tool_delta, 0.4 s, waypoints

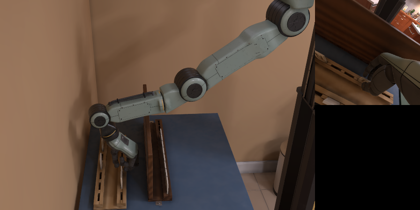R -139 984 1228, -23 97 9, 97 23 1, 16, tips 19 39 149, 30 74 150, 8 74 150, -14 49 80. Camera 1060, 0 50 86, 100 0 0

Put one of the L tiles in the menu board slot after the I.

R500501505501500500488t500506500i500492500m500493500r500500500
